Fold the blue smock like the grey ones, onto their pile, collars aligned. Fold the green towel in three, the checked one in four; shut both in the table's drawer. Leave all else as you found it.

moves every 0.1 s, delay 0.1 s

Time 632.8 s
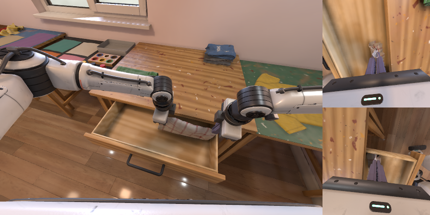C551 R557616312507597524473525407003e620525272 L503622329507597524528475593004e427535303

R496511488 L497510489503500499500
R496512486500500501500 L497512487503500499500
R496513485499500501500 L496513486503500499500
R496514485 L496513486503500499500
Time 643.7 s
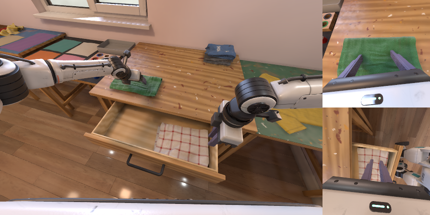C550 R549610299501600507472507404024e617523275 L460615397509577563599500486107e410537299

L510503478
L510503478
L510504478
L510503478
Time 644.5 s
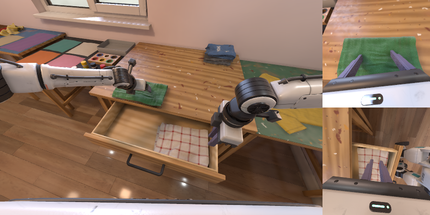C550 R549610299501600507472507404024e617523275 L468616379509577563599500485107e405536296

L509504480
L508504482
L507503484
L505503487
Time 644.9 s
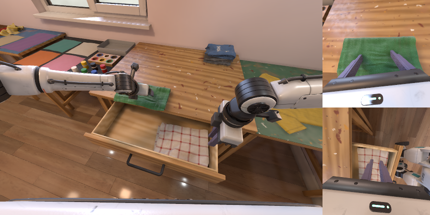C550 R549610299501600507472507404024e617523275 L472616371509577563599500485107e404536296

L504504490
L502504493
hold
hold
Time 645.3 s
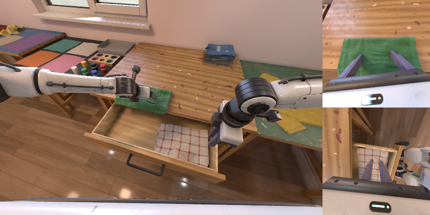C550 R549610299501600507472507404024e617523275 L474616368509577563599500485107e404536296

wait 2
L500504497
L500503495
L499503494
L498503493
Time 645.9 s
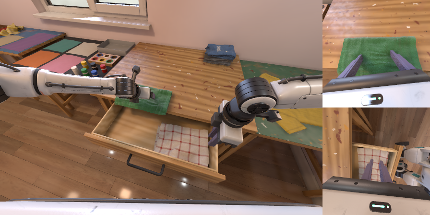C550 R549610299501600507472507404024e617523275 L474616367509577563599500485107e403536296

L497504493
L497503493
L498503494
hold
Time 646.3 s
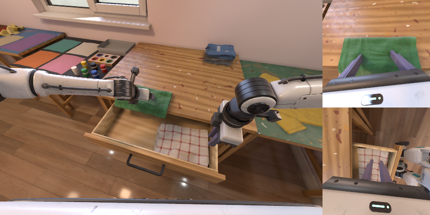C550 R548610299501600507472507404024e617523275 L473616364510577563599500485107e402536295

hold
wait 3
R495500503502500499503 L498499498
R490499506505501498507 L498494497499500500496
R486499508507501497500 L497489497499499499500
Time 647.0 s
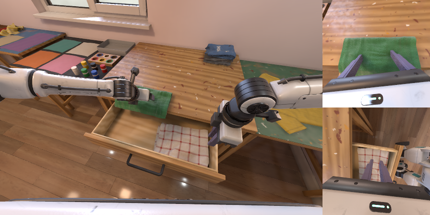C550 R548610299502600508472508404024e616522276 L473615364509577563599500485107e401536295

R483500510509500497509 L495486495500498498490
R479501511511500496500 L491486493501494494496
R476501511512500496503 L487489492502491489497
R475501512512500496500e462497526 L484493490503489487500
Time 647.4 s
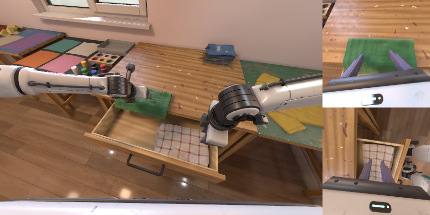C550 R540610303507597521472522407033e607521284 L470610361510577563599495490097e397534292

R474502513513500497503e459499524 L484494489503489486490
R474502513514499497500 L484495488503489486500
R474502512513499496503 L483495488503488486495
R474501513513500496500 L483494489503488486500
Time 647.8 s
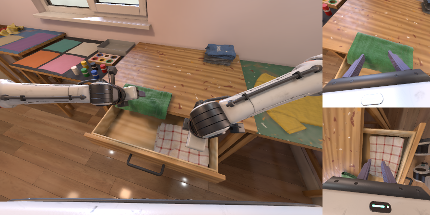C551 R529611308512591540474542413039e589521295 L464607356515571569597475505089e386538284

R474502513513500496500 L482495489503489486495
R475502513513500496500 L483496489503489486500
R476502513513500496503 L484498490502489485495
R478503512511500497500 L486502493501489485500
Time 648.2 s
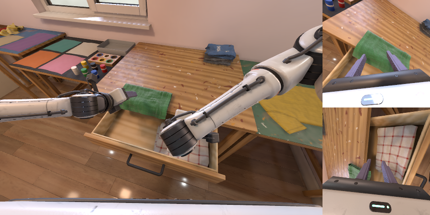C550 R518612314518581557477559423042e569525301 L456605351517564575587454520079e377542274

R480504511509500498500 L487507495500490485495
R482503512508499498500 L489510496500491484500
R482504512508499498500e471505498 L489511497500491484495
R482504512508500498500e471507497 L489511497499491484500
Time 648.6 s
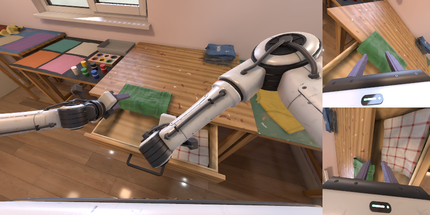C551 R509613319521570568480571433045e554530302 L450607349520560578569435532069e372546265

R482504512508500497503 L488511497499491484495
R482504512508500497500 L488510497500491484500
R482504511508499498504 L489511496500491484495
R483504511508499498500 L489510496500492484500
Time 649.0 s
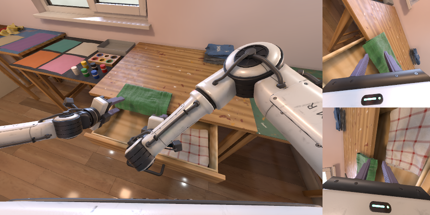C551 R500615325524560576483580442045e542534300 L445612347523555580547421540059e369549257

R485504510507500498500 L490509497500493486500
R490502506504500499500e493515497 L494506498499495492500
Re509522501
Re516525502 L501500501500500500500
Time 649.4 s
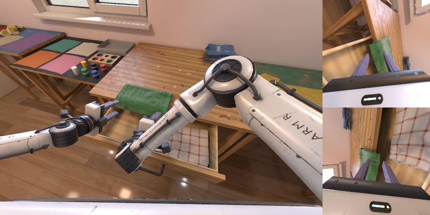C550 R494616329525552582486585450049e536542299 L441616346524551583526414545054e367551252

Re516524501 L500500501500500500497
R497501503502499500500e505519498 L497502499500498497500
R492502506504500499500 L495504498500496493500
R491502506504500499500 L494505498500496492500
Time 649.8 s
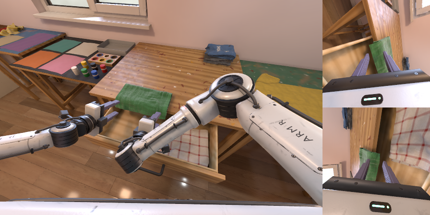C551 R494617329525552582485586451049e540549299 L441616346524550583524414545054e367552252

R493501504504499499500 L495504499500497494500
R497501502 L498502500500498497500
hold
R499500500
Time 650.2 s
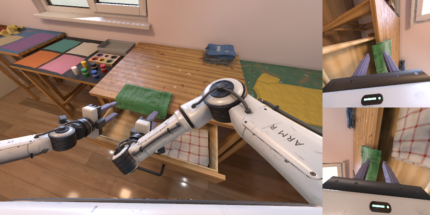C550 R491617331525547585487588455049e536550297 L439618345525548584514412546051e367553250

L500501500500500500500
hold
L500500500
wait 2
R501502502502500499507 L500501502503500499504
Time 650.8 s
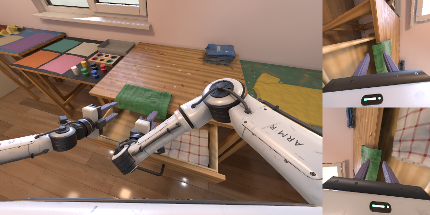C551 R491617331525547585487588455049e536550297 L439618345525548584514412546051e367553250

R502504504505500499518 L502503505505500498515
R503507506508500498500 L503506508508500497500
R504508509509500497523e494516494 L504507509510500497521
R504507510508500497500e498517494 L505507510509500498500e508517506
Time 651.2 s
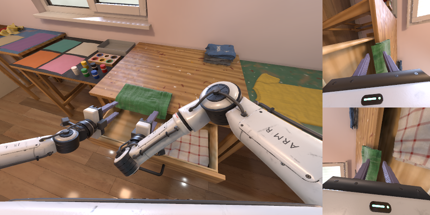C550 R492619333526540588489592461049e534553296 L440619348526541587511409540059e368556250

R504505511506500498500e502514496 L505505512507500498500e508513508
R504503512504500500500e506512498 L505503513
R504502513501500500500e511510500 L504501513
R505501514e512508501 L504500514
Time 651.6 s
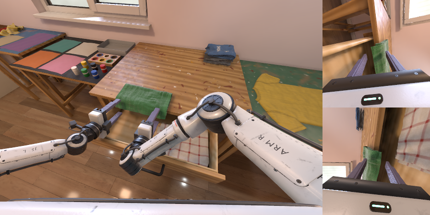C551 R493621337527531591491595470072e535559294 L442621353527531591509405530072e371562253

R505501514e510503502 L504501514
R504501515 L505500514
R504499514500500500494 L504500514500500500494
R503497510 L503498510
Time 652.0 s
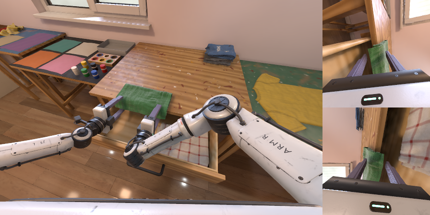C551 R495622345528531591491595470072e540561295 L444621360527531591509405530072e374565258

R502495505500500500481 L501494505500500500480
R500493500 L500492500
R499492496500500500479 L499492496500500500479
R499492496 L499493496
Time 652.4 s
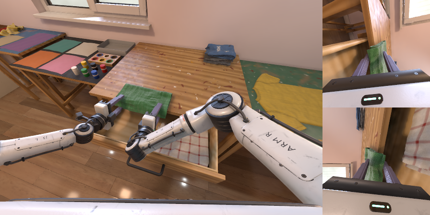C551 R496620346528531591491595470053e540559296 L444619361527531591509405530052e374564258

R499493499 L499494498500500500497
R500495502 L501495502
R502497504 L501497505
R501499504 L501499504
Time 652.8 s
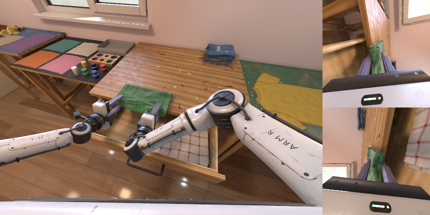C550 R496617346528531591491595470041e541558297 L444617361527531591509405530038e373562258

R500500502500500500497
hold
L500500500
hold
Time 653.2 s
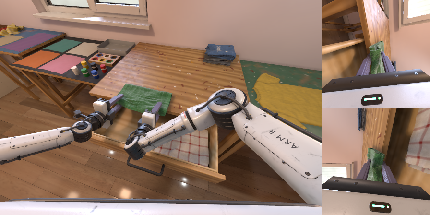C550 R496616347528531591491595470038e541557297 L444616362527531591509405530038e373562258

hold
hold
R500501499500499500495 L500501499501500500495
R499502497501499500490 L500502498501500500489
R499502497 L500502497
